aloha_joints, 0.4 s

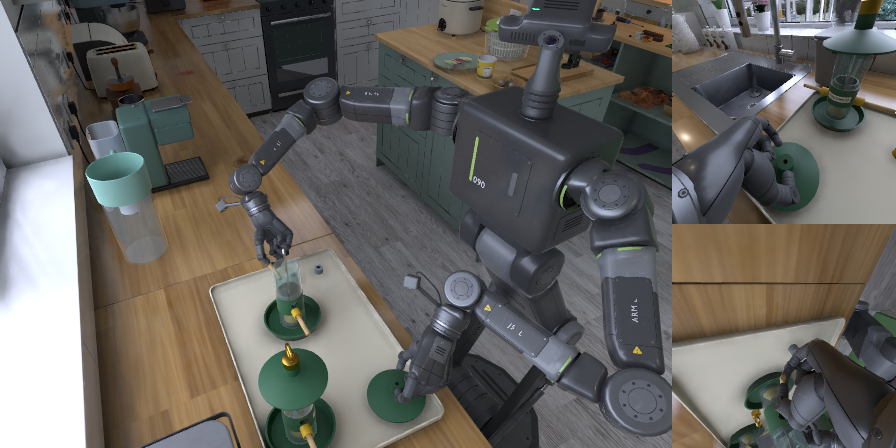R joints 89 52 -110 75 -44 67 -35, 512 -239 72, 38 82 -44, -68 -8 -73, 0, tips 18 35 106, 19 56 108, 7 44 64, -9 41 58, -21 41 52. L joints 45 46 -71 130 10 -98 132, 425 166 58, 40 -32 -86, -63 -78 0, 25, tips 16 -19 107, 17 -74 108, 7 -43 74, -10 -40 66, -21 -39 59. Torso joints 389. Base. Camera 757 575 860, -36 -69 -62, -87 49 -3
[0.784, 0.801, -1.235, 2.272, 0.180, -1.708, 2.303, 0.26, 0.016, -0.019, 0.107, 0.017, -0.074, 0.108, 0.007, -0.043, 0.074, -0.010, -0.040, 0.066, -0.021, -0.039, 0.059, 1.550, 0.905, -1.919, 1.302, -0.769, 1.164, -0.615, 0.00, 0.018, 0.035, 0.106, 0.019, 0.056, 0.108, 0.007, 0.044, 0.064, -0.009, 0.041, 0.058, -0.021, 0.041, 0.052, 0.389, 0.000, 0.000, 0.000]

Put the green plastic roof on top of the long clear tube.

[0.782, 0.800, -1.234, 2.270, 0.179, -1.706, 2.306, 0.26, 0.016, -0.019, 0.106, 0.017, -0.074, 0.108, 0.007, -0.043, 0.074, -0.010, -0.040, 0.066, -0.022, -0.039, 0.060, 1.512, 0.879, -1.905, 1.279, -0.683, 1.157, -0.494, 0.00, 0.019, 0.039, 0.104, 0.019, 0.053, 0.106, 0.006, 0.044, 0.064, -0.010, 0.042, 0.058, -0.021, 0.041, 0.052, 0.389, 0.000, 0.000, 0.000]
